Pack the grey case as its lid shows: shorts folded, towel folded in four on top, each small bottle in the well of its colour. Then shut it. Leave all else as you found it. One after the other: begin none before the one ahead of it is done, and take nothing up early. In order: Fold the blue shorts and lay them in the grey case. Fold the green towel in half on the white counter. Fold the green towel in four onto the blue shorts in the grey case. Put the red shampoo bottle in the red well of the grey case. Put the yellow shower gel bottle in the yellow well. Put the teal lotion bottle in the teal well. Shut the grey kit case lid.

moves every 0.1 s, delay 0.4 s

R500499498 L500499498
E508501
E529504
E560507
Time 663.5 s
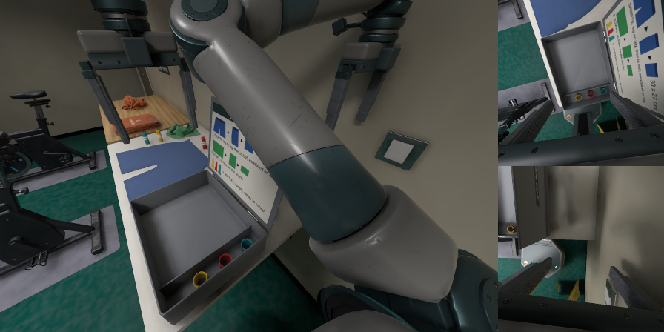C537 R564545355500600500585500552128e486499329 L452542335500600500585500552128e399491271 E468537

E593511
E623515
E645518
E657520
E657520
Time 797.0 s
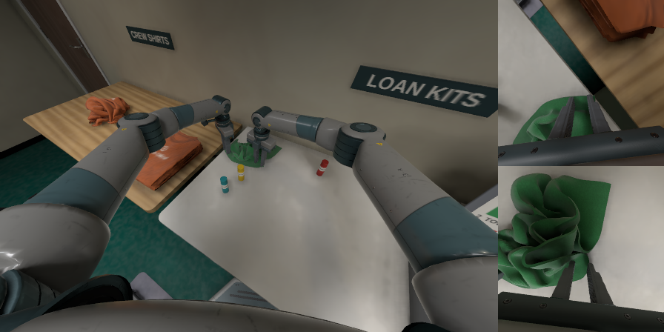C549 R514659392499600501578501438027e572574331 L471659416500600500453500588028e424574346 E507549

R502504498499500499495 L500503498499500500495
L500503498499500500500
hold
hold
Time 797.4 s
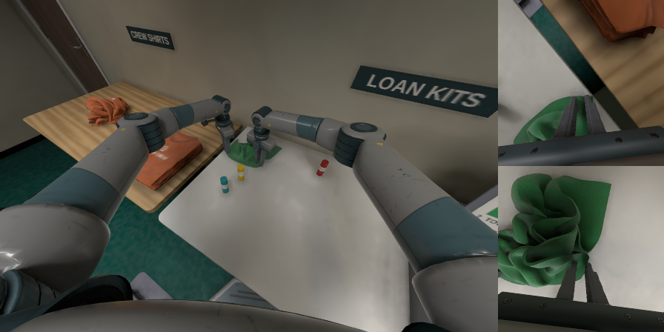C549 R514659392500600501578501438018e572574331 L471659416500600501453500588018e424574346 E507549

R502504498500500500495 L500503498500500500496
hold
hold
hold
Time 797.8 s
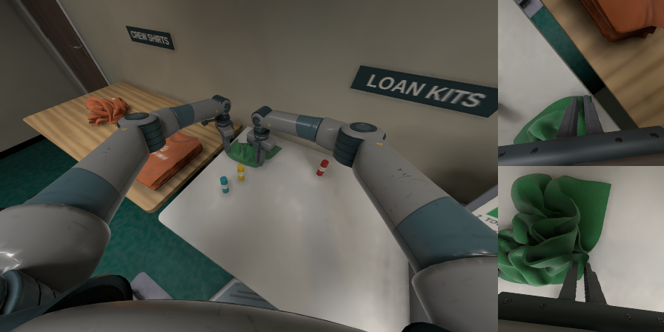C549 R514659392500600501578501438014e571574331 L471659416500600500453500588013e424574346 E507549

R502504497499501499497 L500503498500500501497
hold
hold
hold
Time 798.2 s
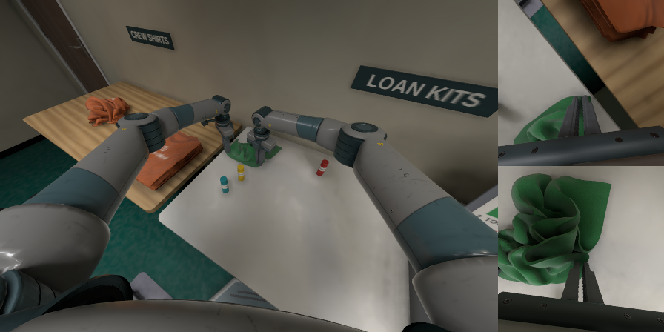C549 R514659392499600501578501438008e572574331 L471659416501600500452500588009e424574345 E507549

hold
L500503498499500500490
hold
hold
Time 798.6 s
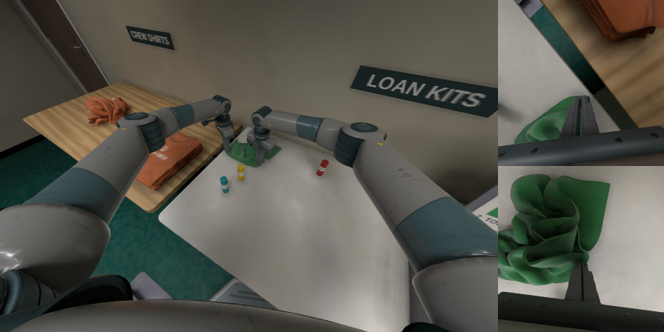C549 R514659392500600501578501437001e572574331 L471659415500600501452500588005e424574345 E507549

hold
hold
hold
hold
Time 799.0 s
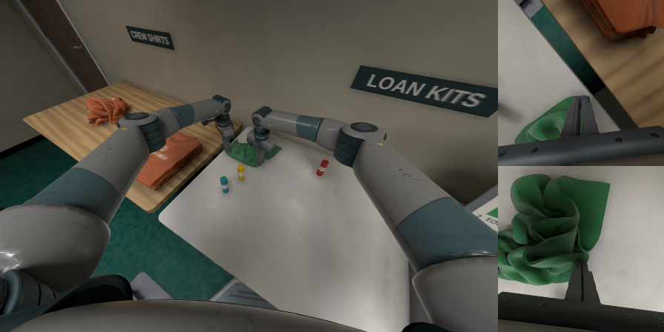C549 R514659392500600501578501437001e572574331 L471659415500600500452500588005e424574346 E507549

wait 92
R503497497 L500496498
R504490497 L500489498
R505484496 L500482498
R504479496 L500478498
R504477495 L500476498
R503478497 L500478498
R502485497 L500485498
hold
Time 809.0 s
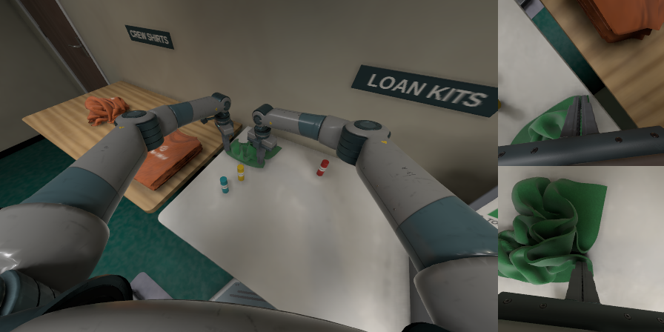C549 R515655390500600500578500437000e574571330 L471655415500600500452500588005e423572345 E507549

R501497499 L501497499
hold
hold
hold
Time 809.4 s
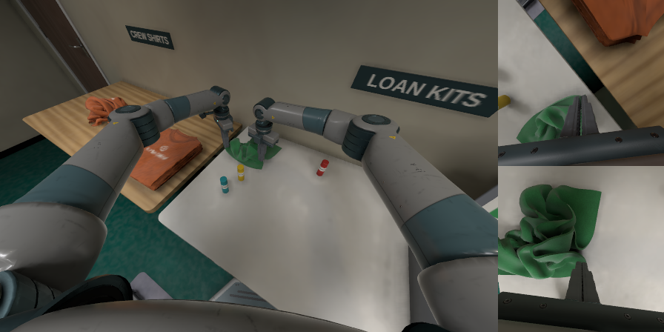C549 R516649390500600500578500437000e576568331 L470649415500600500453500588005e421569346 E507549

hold
R501499498
L501498498
hold
hold
R500499498 L500499498
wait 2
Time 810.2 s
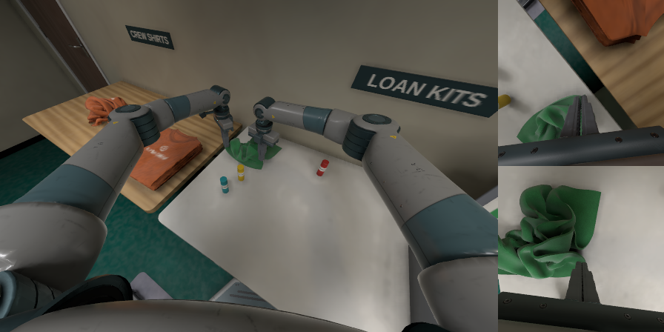C549 R516649390500600500578500437000e576568331 L471649415500600500452500588005e422569345 E507549

R496501498500494500510
R492504497500489500520
R489506495500485500500
R488506495500485500510
R488506495500485500500
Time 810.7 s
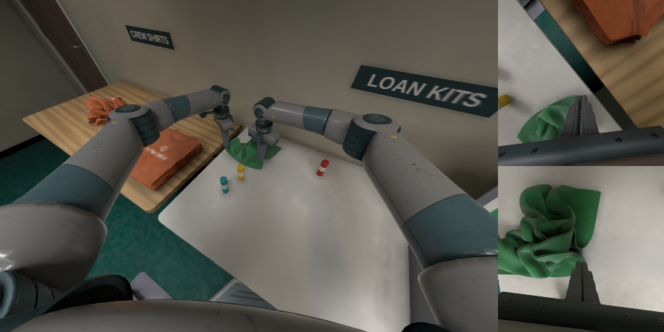C549 R516649390500600500578500437003e576568331 L471649415500600500452500588005e421569345 E507549

R488506495500485500511
R488506495500485500500
R488506495500486500500
R492508496500490500500
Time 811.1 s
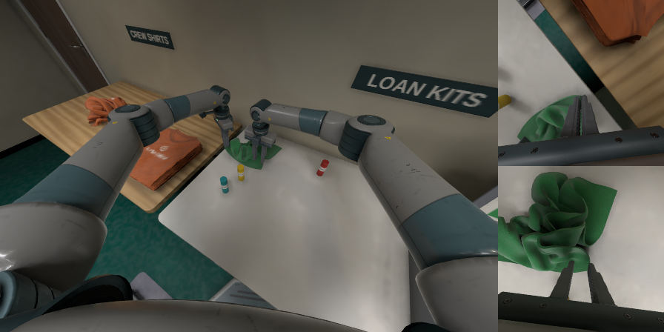C549 R511652389500600500588500453030e573569331 L471649415500600500452500588005e422569345 E507549

R497509497
R500510499
R501510499
R500511499
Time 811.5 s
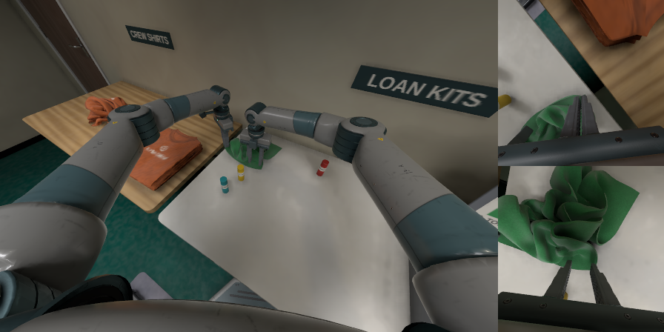C549 R507654388500600500594500467041e570570331 L471649415500600500452500588005e422569345 E507549

R500510499
R500507499
hold
hold
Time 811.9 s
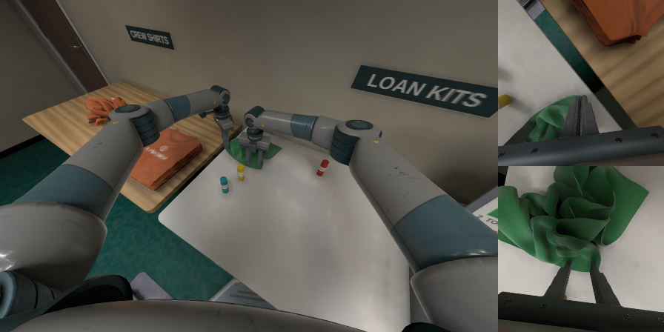C549 R507658388500600500595500469041e568572331 L471649415500600500452500588005e422569345 E507549

hold
R500503498500500500495
R500503499500500500490
hold
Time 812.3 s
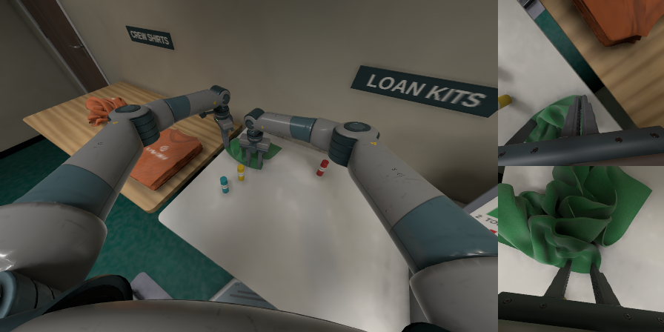C549 R507659388500600500595500469041e568573331 L471649415500600500452500588005e422569346 E507549

R500503499500500500497
R499503499
R499503499500500500497
hold
R499503499500500500496
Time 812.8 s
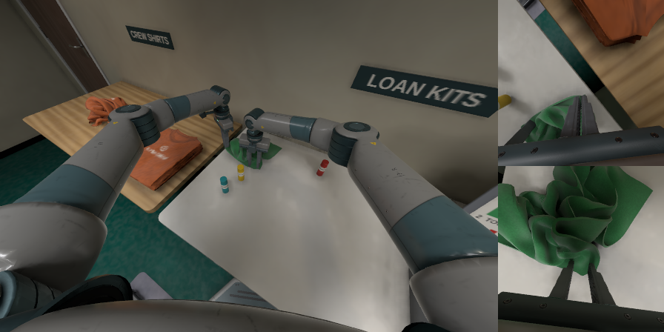C549 R507659388500600500595500469032e568573331 L471649415500600500452500588005e422569346 E507549

hold
R499503499500500500496
hold
R500504498500500500496
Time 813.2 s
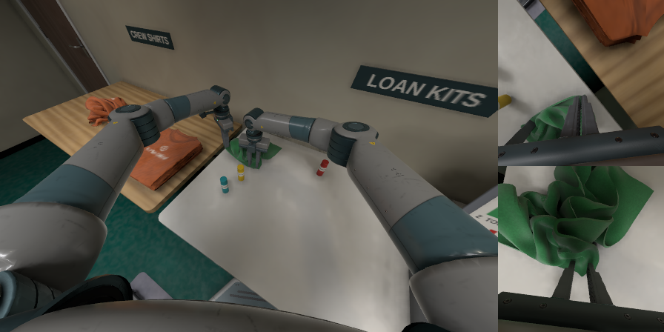C549 R506659388500600500595500470023e567573331 L471649415500600500452500588005e422569346 E507549

R499504498
R500503498500500500496
R499503499
R499503499500500500496
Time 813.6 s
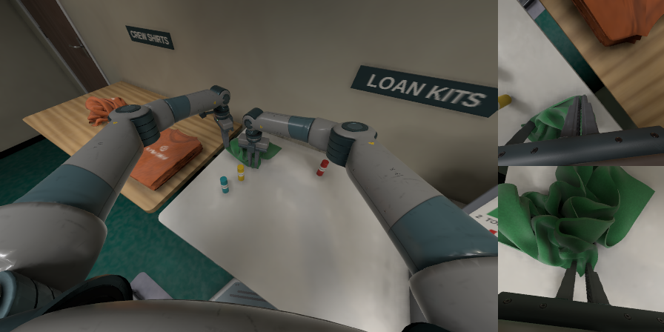C549 R506659389500600500595500470019e566573331 L471649415500600500452500588005e422569346 E507549

hold
R499504498500500500497
hold
R499504498
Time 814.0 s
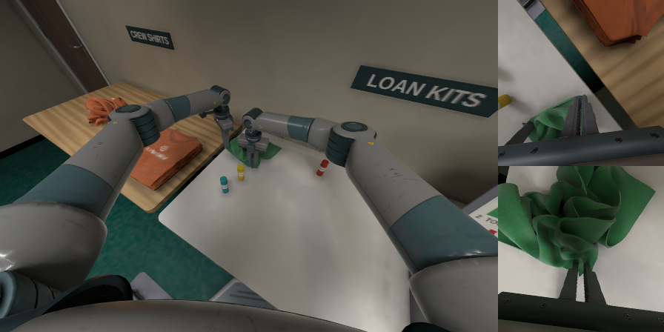C549 R505659389500600500595500470009e566573331 L471649415500600500452500588005e422569346 E507549

hold
hold
R500503498500500501490
hold
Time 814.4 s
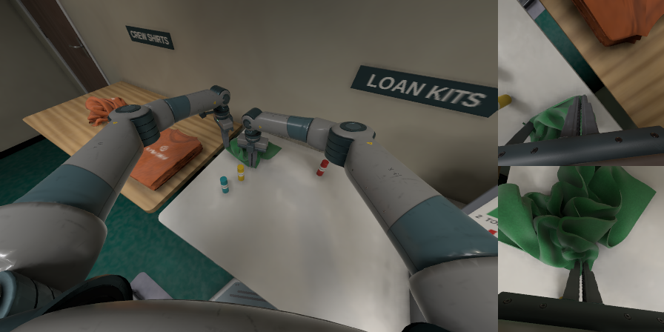C549 R505659389501600501595500470006e565573331 L471649415500600500452500588005e422569346 E507549

hold
hold
hold
R501494498500502501500 L501493499500499499500
R503484499501503502500 L502488498499497498500
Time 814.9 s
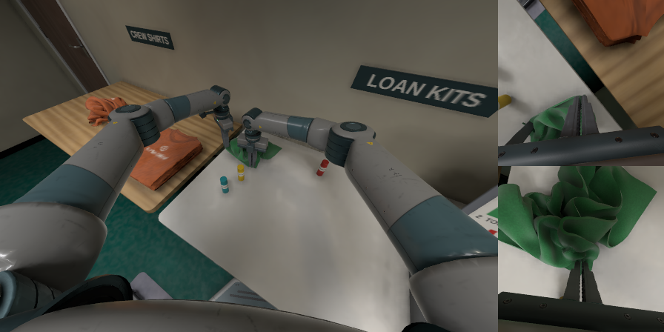C549 R505659389500600501595500470005e566573331 L471649415500600500452500588005e422569346 E507549

R504475499501505503500 L502483498498496498500
R506470499502505503500 L502482497498496497500
R505469499501505503500 L502481497498496498500
R506469499502505503500 L502482497498495497500
R504470499501505503500 L502482498497495497500
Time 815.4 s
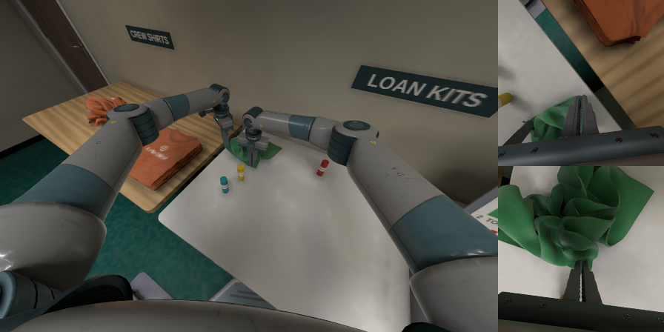C549 R505655388498600501594502467005e569571331 L471646414502600499450502587005e421568345 E507549

R505470500502505503500 L501483498497495497500
R505471500501505503500 L502482499498496498500
R505469499501505503500 L503481498498495498500
R507463499501505503500 L503472497498491498500
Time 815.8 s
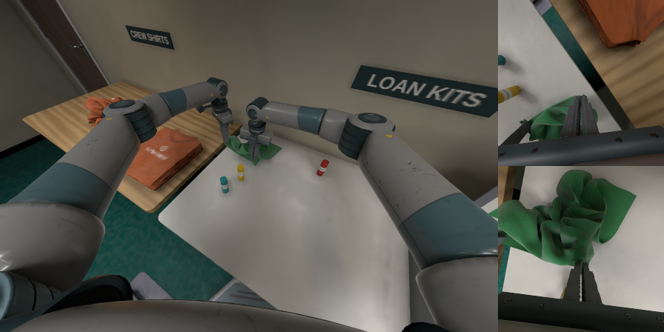C549 R507645389495600504592506461005e575566331 L471641414505600496446506584005e420565346 E507549

R508458498501504503500 L504462495498487499500
R510454498501503502500 L505454495498484499500
R510452497500503502500 L506451494497483499500
R510452498500503502500 L506452495497483499500
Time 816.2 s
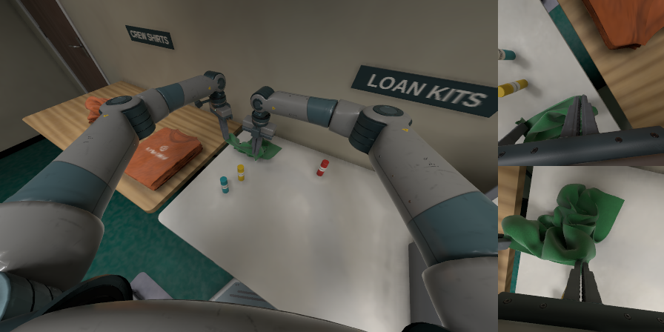C549 R508635389492600506589510456005e580560331 L472634414508599494441510580005e420562346 E507549

R510452498500504503500 L506452495497483499500
R510452498500504503500 L505452495497483500500
R510452497500504502500 L506451495497484500500
R511450494e509472495 L507450493498488500500
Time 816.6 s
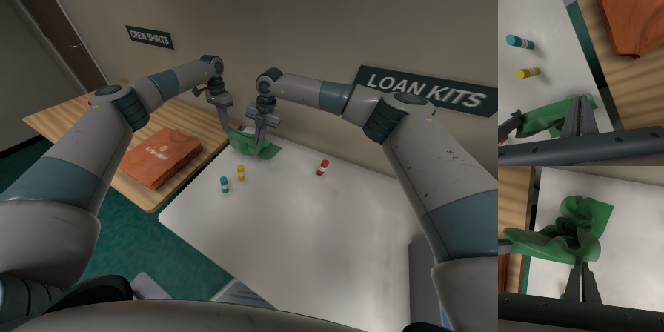C549 R511619389490599507588512453005e585552330 L474618413511599493427513567005e418555346 E507549

R511449491 L508449491
R512448489 L509449489
R512449487 L509448488
R513449487 L509448488
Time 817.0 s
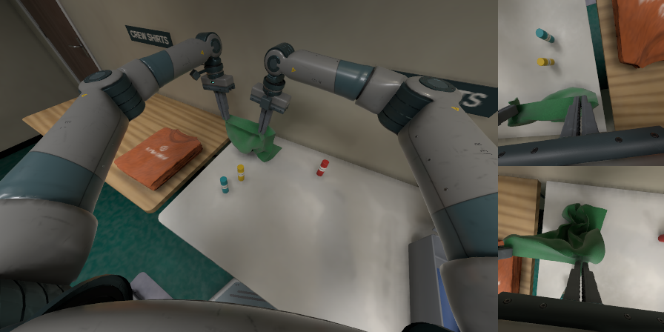C549 R514605388487599508585515450005e588546329 L475604412513599492417515554005e419548346 E507549

R513449487 L510448489
R513448488 L510448489
R512451488 L509451489
R509465491 L506465492
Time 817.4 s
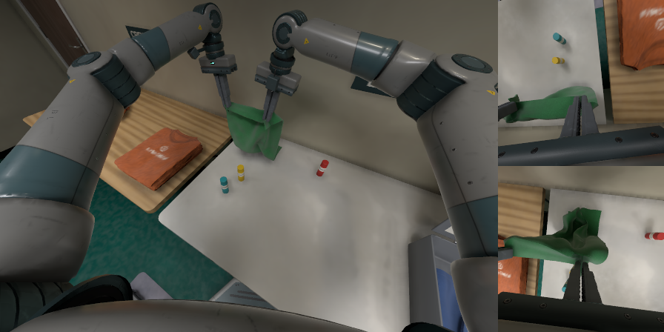C549 R518586385487599508585515450005e592534327 L479585408513599492415515551005e421537346 E507549

hold
hold
R501500499
hold
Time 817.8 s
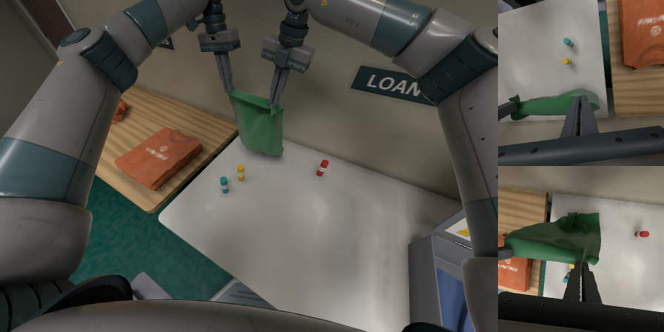C549 R521571382487599508585515450005e594527324 L482570405513599492415515551005e424530345 E507549

L498500499
hold
hold
R501499499 L498499499
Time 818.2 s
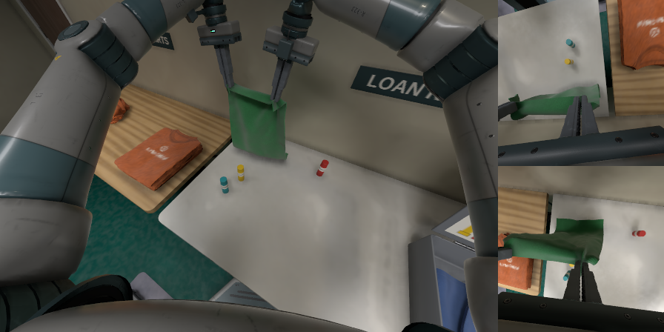C549 R522568381487599508585515450005e594524324 L483568404513599492415516551005e425527344 E507549

R501495499e498495501 L498495500e504494500
R501489499e498489501 L499489500e504487500
R501481498e499481501 L499481500e504480500
R502474498e498476501 L499474499e504475501
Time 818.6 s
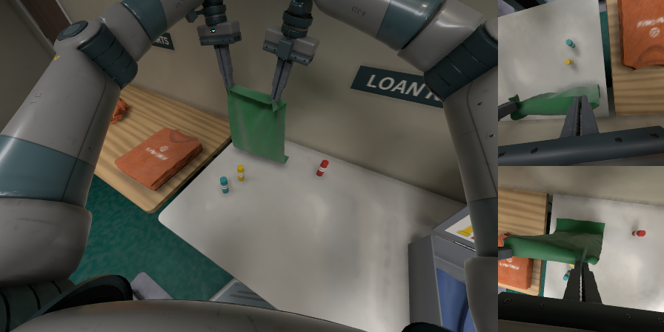C549 R522568381487599508585515450005e594524324 L483567404513599492415516551005e425527345 E507549

R502469498e497472501 L498468499e505471500
R501465499e496470501 L498465499e507469500
R501466499e496471501 L498466499e507470500
R501469498e497473501 L499469500e506472501
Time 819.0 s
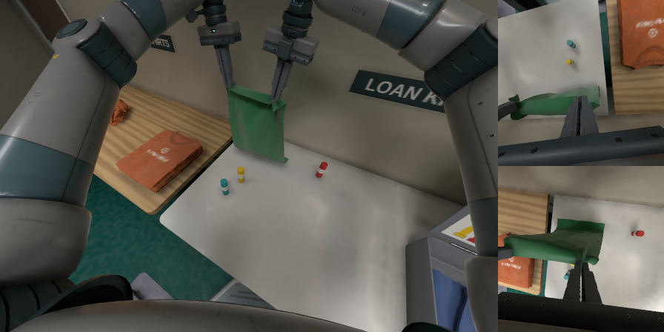C549 R522568381487599508585515450005e594524323 L483568404513599492415516551005e425527344 E507549

R501472498e498474501 L499472500e505473501
R501473498e498474501 L499473500e504473501
R501472498e498473501 L498472500e504473501
R501472498e498474501 L498472500e504473501
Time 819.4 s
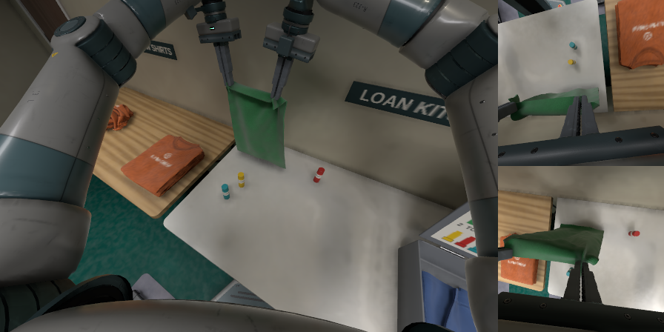C549 R522566381487599508585515450005e594523323 L483566404513599492415516551005e425526344 E507549

R501471498e498473501 L498471499e505473501
R501472498e498474501 L498471499e505473501
R502471498e497473501 L498471499e505472501
R502473498e498475501 L498473500e505474501
